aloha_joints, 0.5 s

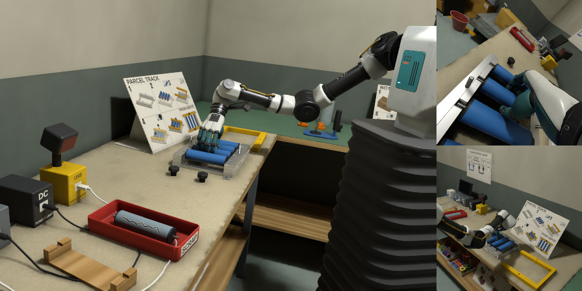R joints 33 29 66 65 -87 -70, 533 -346 46, 5 9 -99, 47 88 10, 41, tips 16 19 125, 21 75 125, 5 76 125, -12 76 122, -27 71 109. Torso joints 422. Base. Camera 828 901 479, -23 -92 -30, -97 21 10
[0.580, 0.500, 1.156, 1.133, -1.527, -1.219, 0.43, 0.016, 0.019, 0.125, 0.021, 0.075, 0.125, 0.005, 0.076, 0.125, -0.012, 0.076, 0.122, -0.027, 0.071, 0.109, 0.422, 0.000, 0.000, 0.000]

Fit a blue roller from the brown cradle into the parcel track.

[0.580, 0.517, 1.211, 1.147, -1.556, -1.171, 0.44, 0.016, 0.018, 0.125, 0.021, 0.075, 0.125, 0.005, 0.076, 0.125, -0.012, 0.075, 0.122, -0.027, 0.074, 0.109, 0.421, 0.000, 0.000, 0.000]
